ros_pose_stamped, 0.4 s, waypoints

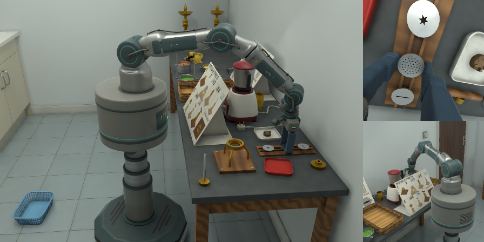R 733 21 24, -4 8 -100, -37 92 9, 48. Base. Camera 699 -1405 825, -27 85 -45, 95 30 -1
pose: {position: {x: 0.7334, y: 0.0214, z: 0.0241}, orientation: {x: 0.188, y: -0.981, z: -0.046, w: 0.012}}
gripper: {position: 0.0484}
base: {forward: 0.0000, left: 0.0000, turn_left: 0.000}

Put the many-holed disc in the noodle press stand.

pose: {position: {x: 0.7241, y: 0.0056, z: 0.0757}, orientation: {x: 0.188, y: -0.981, z: -0.045, w: 0.011}}
gripper: {position: 0.0450}
